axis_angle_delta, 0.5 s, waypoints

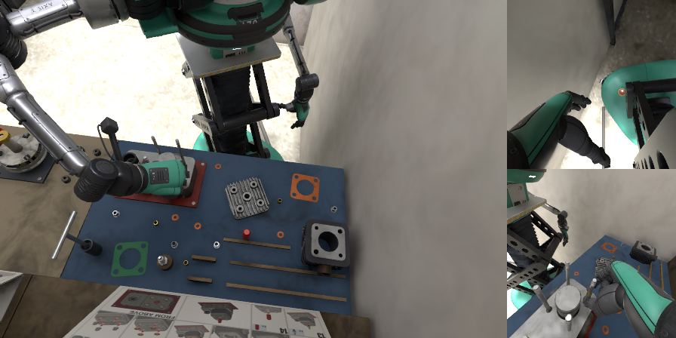R 321 -279 907, -42 11 -90, 26 96 0, 1, tips 15 35 124, 16 58 126, 6 44 71, -10 40 64, -21 39 57. L 73 212 636, -59 -27 -76, -63 -43 65, 96, tips 15 12 123, 21 -106 124, 4 -106 125, -13 -107 122, -28 -104 102. Base. Camera 683 -263 1522, -42 24 -87, 40 91 6

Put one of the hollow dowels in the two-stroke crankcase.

right position: 0.1 0.0 -3.9; rotation: 0.47 -0.88 0.03 0.7; gripper: 0.0; thumb: 0.0 0.2 -0.1; index: 0.0 -0.2 -0.1; middle: 0.0 0.0 0.1; ring: 0.0 0.0 0.0; little: 0.0 0.0 0.0
base: 0.0 0.0 0.0
